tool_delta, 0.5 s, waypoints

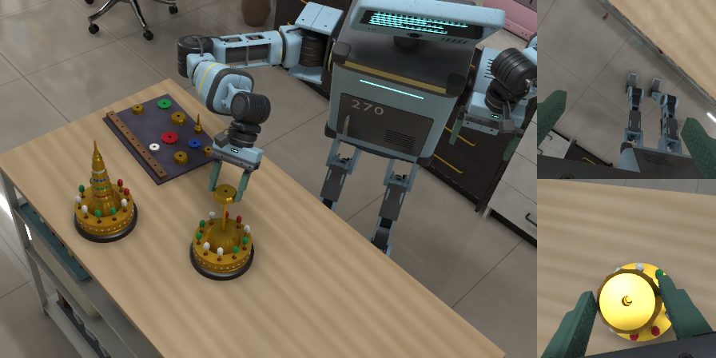R -3 1108 1013, -22 84 -50, -91 0 41, 59. L 560 928 1033, 0 100 0, -94 0 34, 110. Base. Camera 1356, 6 72 69, 100 -9 0

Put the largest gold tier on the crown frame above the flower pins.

R460500566499494500490 L500500500
